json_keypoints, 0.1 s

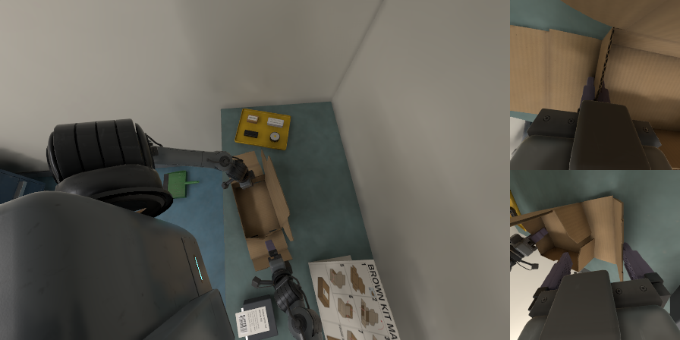R 237 7 897, 7 57 -82, -10 -81 -57, 94. L 284 341 821, 24 -4 -97, -13 -99 1, 7. Base. Head 66 69. Camera 183 51 1779, 15 33 -93, 91 -41 0
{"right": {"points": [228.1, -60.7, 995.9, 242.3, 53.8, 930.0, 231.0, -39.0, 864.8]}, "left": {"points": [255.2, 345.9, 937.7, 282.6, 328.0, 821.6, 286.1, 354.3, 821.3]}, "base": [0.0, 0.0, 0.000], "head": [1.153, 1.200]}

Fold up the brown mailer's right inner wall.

{"right": {"points": [231.6, -34.6, 996.2, 246.2, 82.6, 935.5, 235.0, -7.0, 866.3]}, "left": {"points": [254.9, 345.0, 932.9, 282.7, 330.8, 816.6, 285.3, 350.8, 816.6]}, "head": [1.151, 1.200]}
